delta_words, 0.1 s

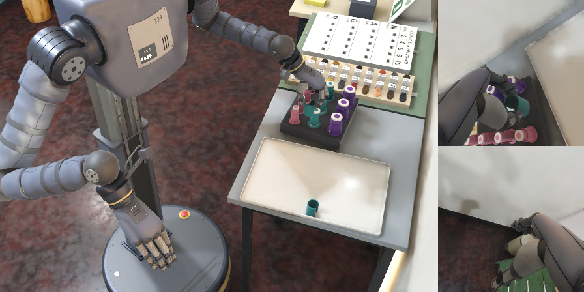R -174 952 617, 0 100 0, 74 0 -67, 96, tips 15 -12 123, 21 106 124, 4 106 125, -13 107 122, -28 104 102. L 266 1064 1212, 0 100 0, -98 0 19, 27, tips 15 -25 124, 25 -66 125, 6 -67 125, -10 -42 56, -22 -42 51. Base. Camera 1234, -2 72 69, 100 3 0

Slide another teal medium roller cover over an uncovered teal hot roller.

R right 0 L right 28 up 5 away 43 ccw 4 close 15t503471489i497516495m499514495r499499499l500500500 B500500500
